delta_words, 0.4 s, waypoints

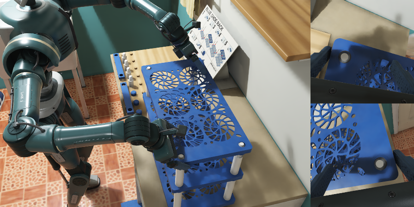R 67 750 600, 56 76 33, 22 25 -94, 110. L 159 748 1008, 54 84 -6, 24 -23 -94, 110. Base. Camera 1086, -1 69 73, 100 1 0

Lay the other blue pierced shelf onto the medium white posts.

R right 2 down 20 away 10 tipaway 1 ccw 1 L left 4 down 20 near 10 tipnear 1 B499500500
